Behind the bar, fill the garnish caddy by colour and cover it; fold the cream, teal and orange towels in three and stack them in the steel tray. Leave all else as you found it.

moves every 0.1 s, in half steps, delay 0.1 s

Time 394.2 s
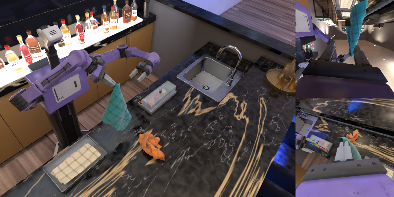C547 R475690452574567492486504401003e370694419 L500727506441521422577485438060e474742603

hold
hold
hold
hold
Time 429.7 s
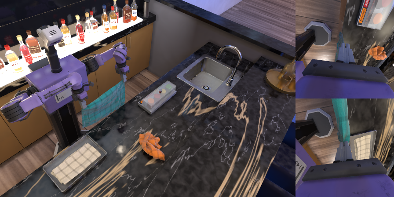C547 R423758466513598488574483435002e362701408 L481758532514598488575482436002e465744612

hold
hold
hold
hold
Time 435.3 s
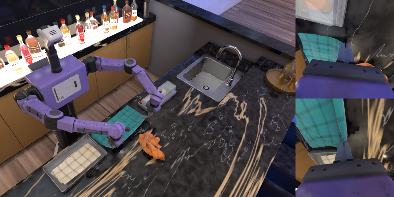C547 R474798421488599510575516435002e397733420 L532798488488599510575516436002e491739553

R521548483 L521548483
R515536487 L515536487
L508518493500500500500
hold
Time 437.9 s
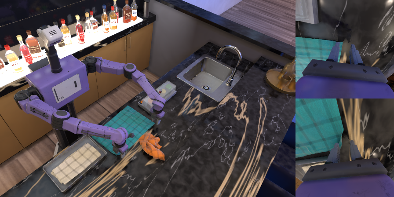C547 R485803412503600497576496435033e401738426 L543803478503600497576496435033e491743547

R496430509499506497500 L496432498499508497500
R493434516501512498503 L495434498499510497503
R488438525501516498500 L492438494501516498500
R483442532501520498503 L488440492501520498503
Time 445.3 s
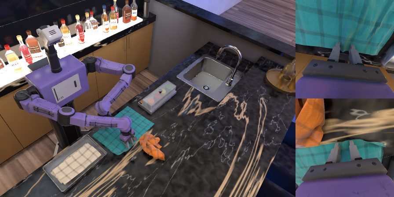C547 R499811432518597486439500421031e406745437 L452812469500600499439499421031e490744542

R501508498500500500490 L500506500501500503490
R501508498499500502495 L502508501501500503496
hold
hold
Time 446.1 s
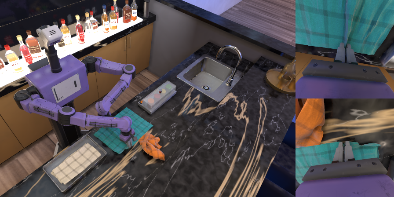C547 R499811432517597486439500421008e407745437 L452812469500600499439499421009e490744542

hold
hold
L500506500
hold
L500508500502500501490
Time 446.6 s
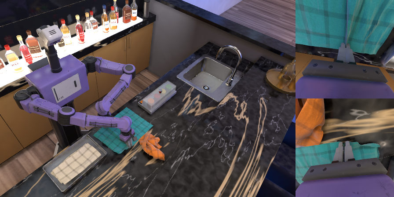C547 R499811432518597486439500421008e406745437 L452812469500600499439499421003e490744542

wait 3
L501506498
hold
hold
L502508501
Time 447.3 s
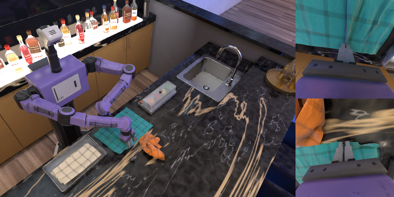C547 R499811432518597486439500421008e406745437 L452812469500600500439500421003e490744542

hold
hold
hold
R502508501500500500495
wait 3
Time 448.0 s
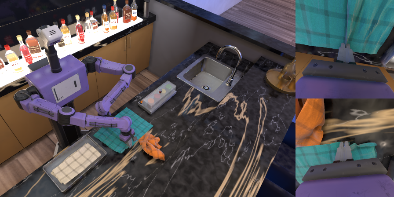C547 R499811432518597486439500421003e406745437 L452812469500600500439500421003e490744542

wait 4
R504490502 L502488501
R505470502 L504468502
R508438506 L505436504
R506414507 L504414506500502500500
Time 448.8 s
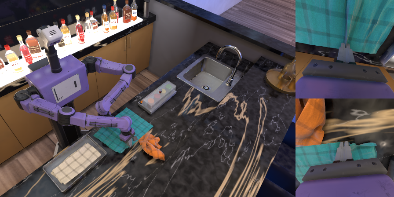C547 R499810432518597486439500421003e406744437 L452811469500600500439500421003e490743543

R502398510500502500500 L500400509
R499396508 L500396509
R500396504 L501396507
R499398502 L501396507
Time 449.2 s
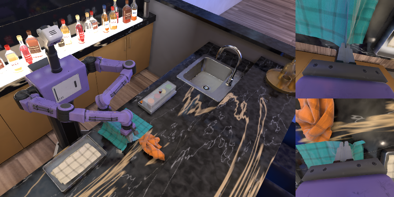C547 R500793434518597486438500421003e406734438 L453793470500600499438499421003e490733546

R497398503502502501500 L500398509502502501500
R494396504500504500500 L498396510
R491396505500504500500 L495398511502504501500
R489396504500504500500 L496396509500504500500
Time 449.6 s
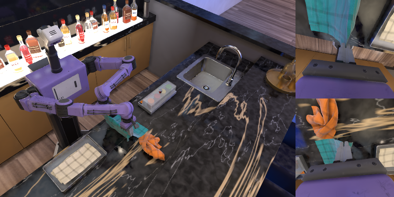C547 R500778434517598486438500422003e406728440 L453778471500600500438500422003e489727547

R488398501500506500500 L494398508500506500500
R484398497500510500500 L493398506501508498500
R475402488498514499500 L489404504501514498500
R466406478498516499500 L486406502499518497500
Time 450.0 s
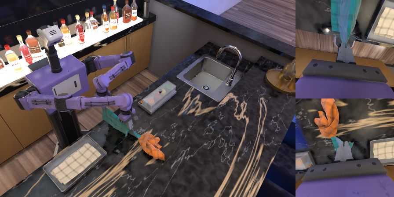C547 R497758434517598486434500424003e405720446 L452759473500600500435500424003e486715549

R454414466498520499500 L483412499499522497500
R448420459499524497500 L482418496499524497500e479460493
R440428453497528497500 L483428494499526497500
R433436450497530497500 L484438493499530497500
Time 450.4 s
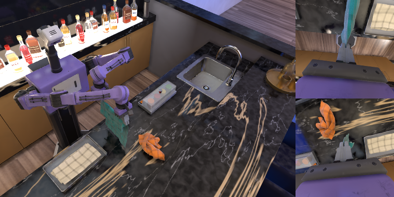C547 R491745430516597483427500431003e401713441 L450746473501600499427500432003e483709548

R425452448499532497500 L483452488499532497500
R417466445499536497500 L483466484497536497500
R411480444501538498500 L483478479497536497500
R414486448501536498500 L484486477498536495500
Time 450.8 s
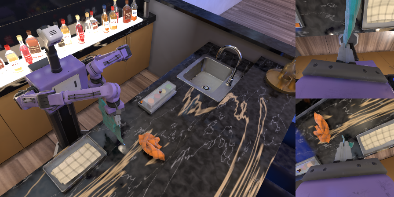C547 R480736422515597479416501445002e390704430 L447737471503600498416501446003e479704546

R438494463500526500500 L488492483499526497500
R465498480
R489502495
hold
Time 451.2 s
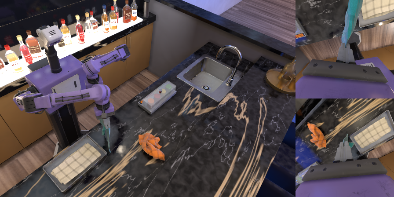C547 R468734414513596477408502460003e380700422 L445735468504600497408502460003e478702543

hold
hold
hold
hold
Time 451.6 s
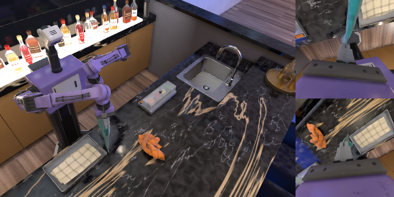C547 R468734415512596477408502460002e380700422 L445735468504600496408502461003e478703543

R470496484499512497500 L493496492501512498500
R442494469499524497500 L490494484500524496500
R413492454500534496500 L482492477500534496500
R402492449500538496500 L476492470498538495500
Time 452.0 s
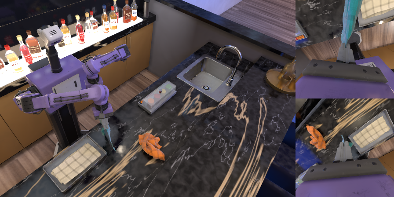C547 R465734413512596475406502465003e376699419 L445734467504600496406503465003e477702542

R400494450500538496500 L475494469498538495500
R402494455499538497500 L478494470498538495500
R404496459499538497500 L480496471500538496500
R405496461500538496500 L478498470500538496500
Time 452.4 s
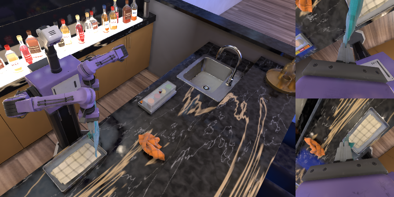C547 R448733404509596473401506486003e362697411 L441733462507600494401506486003e474700538

R403498462501538494500 L476500465501538494500
R399498461501538494500 L472500461501538494500
R398500464501538494500 L471500458501538494500
R398502469501538494500 L471500458501538494500
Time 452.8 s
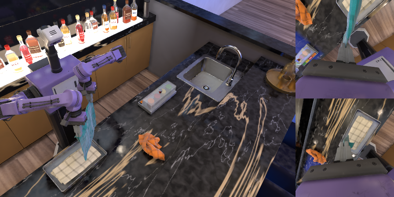C547 R430732397507596471401510510003e343698406 L437733456509599493401509511003e470698531

R400502474501538494500 L473502459501540494500
R398502478502538496500 L472502456499540493500
R395502479502538496500 L471504454501538494500
R395504481502538496500 L468506450501538494500
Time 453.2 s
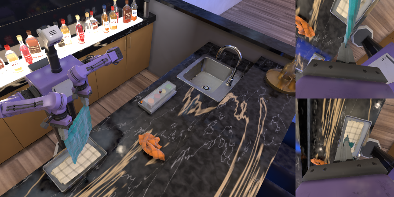C547 R416733393505595471405514528003e332701404 L432733449510599492406512531003e466697526

R394506482502538495500 L467506448501536494500
R397506484502538496500 L467506448501538494500
R402506488502536496500 L468508450501534494500
R412506491502532496500 L471508454501532494500
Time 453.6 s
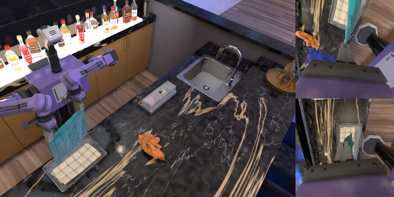C547 R398734389502596471414516548003e317707404 L427734441512599490415515550003e460697518

R430506495503526499500e449540501 L477506463500524496500
R449504497503518499500e468532499 L484504473499518497500
R470502499502512501500 L491502485
L499502493500506500500
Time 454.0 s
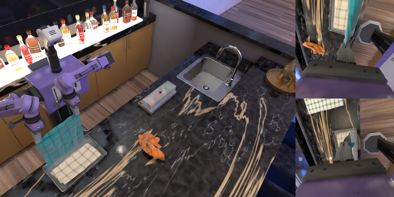C547 R385735388499596472423517561003e308713404 L422735434513598489424517563003e455697513

hold
hold
hold
hold
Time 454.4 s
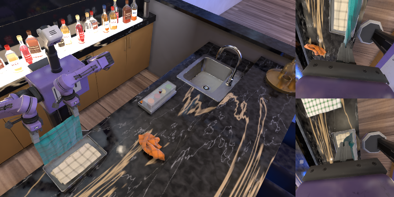C547 R384735388498596472425517563003e307714404 L422736433513599489426517565003e454697512

hold
hold
hold
hold
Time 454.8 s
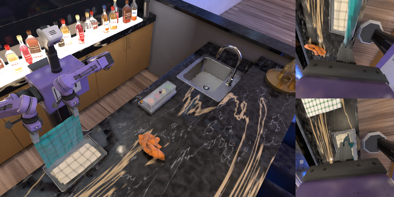C547 R383735388498596472425517563003e307714404 L422736433513599489426517565003e454697512

hold
hold
hold
hold
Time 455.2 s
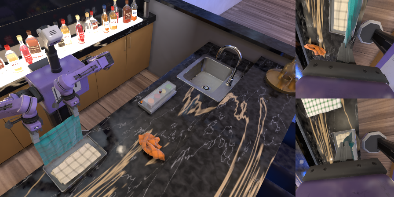C547 R383735388498596472425517563003e307714404 L422736433513598489426517565003e454697512

hold
hold
hold
hold
